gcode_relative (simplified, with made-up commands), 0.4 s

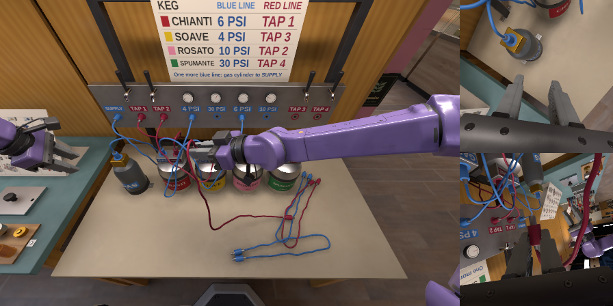R 450 93 390, 33 86 -39, -93 37 5, 17. L 453 477 329, 31 -15 -94, -90 -37 -24, 38. Base. Head 1 48. Camera 128 2 738, 67 1 -74, 1 -100 0

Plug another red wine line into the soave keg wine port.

T1 G91 G1 X76.6 Y-23.8 Z-66.0 A1.4 B-2.0 C-4.3 S0.0
